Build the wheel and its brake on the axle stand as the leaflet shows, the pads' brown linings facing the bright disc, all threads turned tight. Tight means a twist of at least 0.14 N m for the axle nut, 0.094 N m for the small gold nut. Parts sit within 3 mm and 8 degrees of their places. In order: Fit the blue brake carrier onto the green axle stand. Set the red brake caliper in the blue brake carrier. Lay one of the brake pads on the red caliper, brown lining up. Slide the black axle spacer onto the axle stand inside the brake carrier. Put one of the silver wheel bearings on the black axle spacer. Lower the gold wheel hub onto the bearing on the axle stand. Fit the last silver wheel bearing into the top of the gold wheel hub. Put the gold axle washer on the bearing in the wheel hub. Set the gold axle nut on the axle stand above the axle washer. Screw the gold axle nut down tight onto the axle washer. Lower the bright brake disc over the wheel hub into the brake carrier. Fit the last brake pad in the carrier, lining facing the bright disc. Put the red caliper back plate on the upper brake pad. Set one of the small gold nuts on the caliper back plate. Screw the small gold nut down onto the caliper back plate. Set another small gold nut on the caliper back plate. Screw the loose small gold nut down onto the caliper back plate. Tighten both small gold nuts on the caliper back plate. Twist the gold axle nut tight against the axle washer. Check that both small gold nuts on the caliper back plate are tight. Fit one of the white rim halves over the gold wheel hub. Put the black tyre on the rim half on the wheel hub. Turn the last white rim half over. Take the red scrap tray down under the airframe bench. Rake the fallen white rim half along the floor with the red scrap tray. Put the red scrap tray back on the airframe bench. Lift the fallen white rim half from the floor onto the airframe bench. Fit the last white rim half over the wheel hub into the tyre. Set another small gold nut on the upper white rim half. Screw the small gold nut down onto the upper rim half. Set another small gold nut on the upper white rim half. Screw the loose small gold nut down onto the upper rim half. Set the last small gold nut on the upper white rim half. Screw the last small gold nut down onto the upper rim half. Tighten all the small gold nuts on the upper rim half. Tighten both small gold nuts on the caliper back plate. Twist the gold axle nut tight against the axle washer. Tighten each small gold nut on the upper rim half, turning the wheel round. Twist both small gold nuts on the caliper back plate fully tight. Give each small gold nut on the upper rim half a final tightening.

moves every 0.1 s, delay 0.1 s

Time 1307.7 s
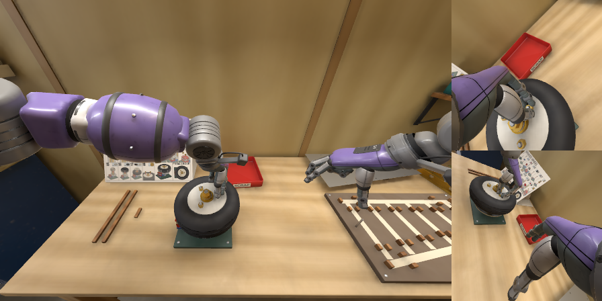C535 R568568314500600500429500571096t515488623i523606624m506606625r490540566e619558245 L497586329494597475481475405005t515464624i524447626m506441626r490460565e424514296 E500534

Lt501492498r500500497
Lt501493498m500505498
hold
L500501498500504500500r500499499
L500501497500507500500
L501501497500509500500
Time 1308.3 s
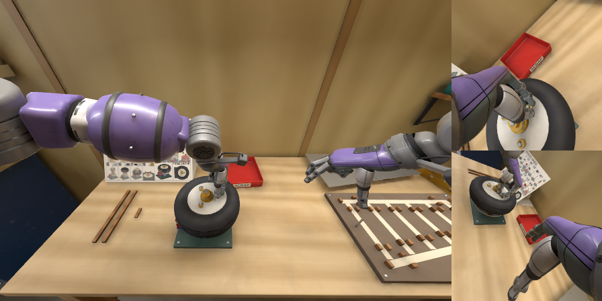C535 R568568314500600500429500571096t515488623i523606624m506606625r490540566e619558245 L496586328494597475479475406003t515463624i524447625m506441625r490459561e424514296 E500534

L501501496499508500500t501492497r500500499
L501501497499505500500t501491497i498505498r500499498
Lt501490497m500505498
L500501499t501489496m500506497r500499498
Lt501488496i498507497r500500498
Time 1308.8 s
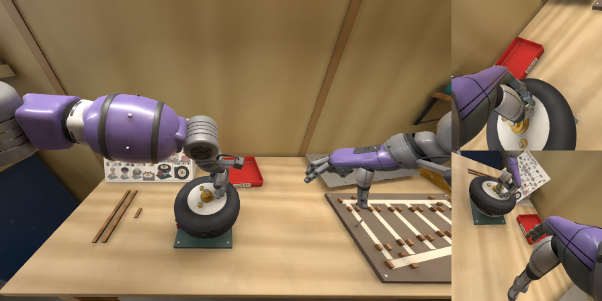C535 R568568314500600500429500571096t515488623i523606624m506606625r490540566e619558245 L497586327491597476470474408002t515461624i524447625m506441625r490458559e423515296 E500534

L500501499500502499500t501487495m500507497
L500501499500506499500t501486495i498508497m500508497
L501501500499512500500t501485494m500509496r500500501
L501501500499523500500t501484494i497509496
L501501499499532500500t501483494i497510496e494504498
L501501499500538500500t501482493i497511496m499510495
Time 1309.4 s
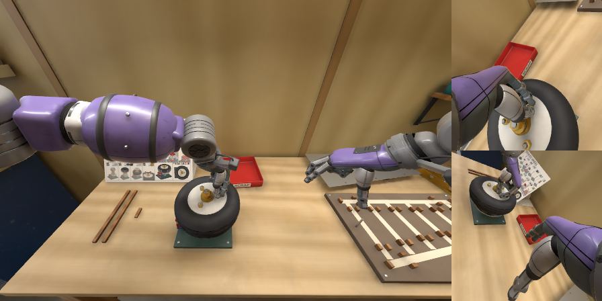C535 R568568314500600500429500571096t515488623i523606624m506606625r490540566e619558245 L497586328487597478454474415002t516461624i524447626m506441626r490458558e421516295 E500534

L501502499500538500500t500481492i497512495r500500499
L501502499500526500500
Lt499479491i496514494m501510495
hold
Lt498478490i495514494r500499499
